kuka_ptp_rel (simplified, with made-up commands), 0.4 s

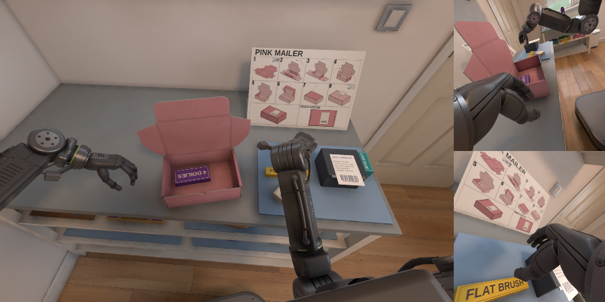R joints 4 0 0 120 -38 -81 43, 494 -308 120, 27 -20 -94, 59 -74 33, 54, tips 13 6 105, 18 73 105, 4 73 105, -11 73 103, -23 75 92. L joints 51 49 -59 78 115 -76 -55, 481 208 107, -33 -21 -92, -24 96 -13, 25, tips 12 -21 105, 17 -58 105, 3 -59 105, -10 -59 102, -24 -61 91. Torso joints 758. Base. Head -11 50. Camera 128 -14 623, 62 -13 -77, -20 -98 0

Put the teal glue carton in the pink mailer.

R: PTP_REL {A1 8.76, A2 -4.26, A3 13.53, A4 -8.54, A5 -7.79, A6 0.05, A7 0.77}
L: PTP_REL {A1 0.00, A2 0.05, A3 0.01, A4 0.09, A5 0.01, A6 0.01, A7 0.05}
L: GRIP(25.4)
